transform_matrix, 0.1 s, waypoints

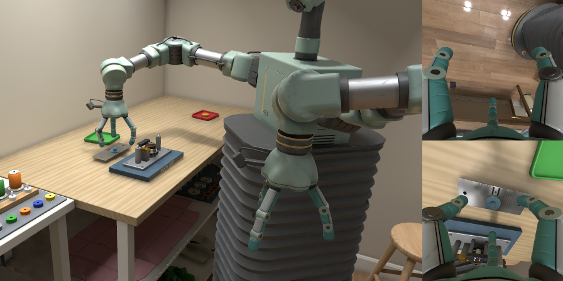R 525 -351 61, -1 0 -100, -84 -55 1, 97, tips 0 -57 147, 49 28 147, -49 28 147. L 281 428 176, 0 0 -100, 0 -100 0, 142, tips 0 82 147, 71 -41 147, -71 -41 147. Base. Camera 599 954 555, -29 -89 -35, -96 29 6
right matrix: 0.550 -0.835 -0.007 0.525 -0.835 -0.550 0.001 -0.351 -0.004 0.005 -1.000 0.061; gripper: 0.097; thumb: 0.000 -0.057 0.147; index: 0.049 0.028 0.147; middle: -0.049 0.028 0.147
left matrix: 1.000 0.000 -0.002 0.281 0.000 -1.000 -0.002 0.428 -0.002 0.002 -1.000 0.176; gripper: 0.142; thumb: 0.000 0.082 0.147; index: 0.071 -0.041 0.147; middle: -0.071 -0.041 0.147
base: 0.000 0.000 0.000

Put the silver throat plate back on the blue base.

right matrix: -0.309 -0.951 0.000 0.525 -0.951 0.309 -0.003 -0.352 0.002 -0.001 -1.000 0.049; gripper: 0.098; index: 0.050 0.029 0.147
left matrix: 1.000 0.000 -0.001 0.280 0.000 -1.000 -0.001 0.428 -0.001 0.001 -1.000 0.175
